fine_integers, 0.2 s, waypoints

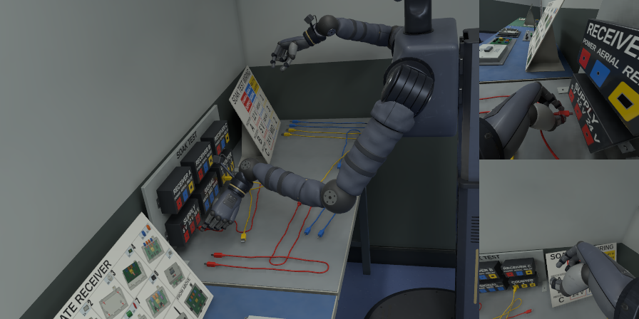R 535 -276 385, 41 52 -75, 89 -40 21, 13, tips 15 27 124, 15 66 126, 6 44 74, -10 40 66, -21 39 60. L 666 274 63, 67 6 -74, 10 -100 1, 0, tips 13 -36 125, 17 -57 127, 6 -46 62, -10 -43 56, -22 -42 51. Base. Camera -4 1568 953, 34 -84 -43, -94 -30 -15
53495,-27640,38477,-22572,-15963,-10022,1295,1515,2718,12430,1513,6640,12577,621,4388,7416,-1007,3993,6597,-2145,3863,5968,66644,27386,6325,-28995,-1464,-11211,49,1259,-3578,12511,1713,-5687,12670,628,-4566,6223,-1005,-4261,5587,-2178,-4167,5081,0,0,0

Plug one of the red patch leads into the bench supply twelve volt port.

53518,-27686,38454,-22570,-15962,-10021,1304,1552,2749,12472,1448,6688,12553,612,4402,7429,-1017,4021,6541,-2101,3913,5932,66851,27424,6412,-28776,-2208,-11127,2,1606,-5029,12066,1875,-4160,12135,626,-4570,6217,-1017,-4284,5554,-2140,-4167,5083,-1,1,-3
